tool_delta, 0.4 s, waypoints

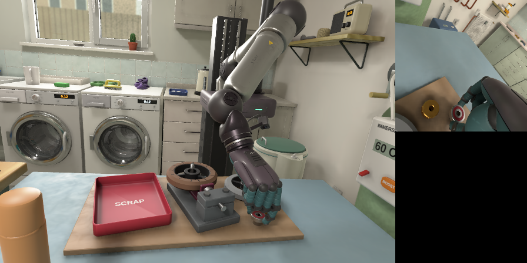R 147 296 446, 2 100 -4, 55 -4 -83, 14, tips 16 27 125, 16 67 125, 6 45 63, -10 43 56, -22 42 51. Camera 330, 2 28 96, 100 -7 0

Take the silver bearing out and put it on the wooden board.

R500500500501500500499t500499500i500501500m500500500r500500500l500500500
